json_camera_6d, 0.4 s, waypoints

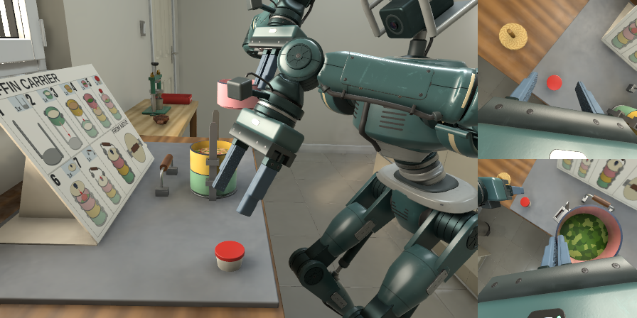R 46 -155 678, -35 94 -2, -70 -25 66, 4. L -8 51 478, -47 88 8, -45 -32 83, 75. Base. Camera 349, 4 -94 -34
{"right": {"position": [0.046, -0.155, 0.678], "rotation": [-0.615, -0.251, -0.747, -0.704, -0.250, 0.664], "gripper": 0.004}, "left": {"position": [-0.008, 0.051, 0.478], "rotation": [-0.757, -0.353, -0.549, -0.453, -0.322, 0.831], "gripper": 0.075}, "base": [0.000, 0.000, 0.000]}

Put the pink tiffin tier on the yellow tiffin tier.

{"right": {"position": [0.048, -0.099, 0.687], "rotation": [-0.506, -0.215, -0.836, -0.810, -0.217, 0.546], "gripper": 0.000}, "left": {"position": [-0.008, 0.051, 0.478], "rotation": [-0.757, -0.353, -0.549, -0.453, -0.322, 0.831], "gripper": 0.075}, "base": [0.000, 0.000, 0.000]}
